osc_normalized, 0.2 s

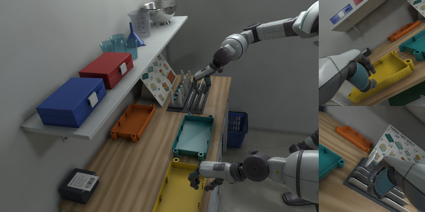R 658 -308 106, 0 0 -100, 94 -33 0, 14, tips 21 41 153, 33 75 155, 9 75 154. L 774 357 89, 32 -11 -94, -89 32 -34, 20, tips 21 -38 153, 34 -78 155, 9 -79 155. Base. Camera 870 963 883, 4 -83 -55, -99 3 -12

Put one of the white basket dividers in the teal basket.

[0.001, -0.006, -0.093, 0.000, 0.000, -0.014, 0.77, 0.000, 0.000, 0.000, 0.000, 0.000, 0.000, 0.000, 0.000, 0.000, 0.000, 0.000, 0.000, 0.000, 0.000, 0.000, 0.66, 0.000, 0.000, 0.000, 0.000, 0.000, 0.000, 0.000, 0.000, 0.000, 0.000, 0.000, 0.000]
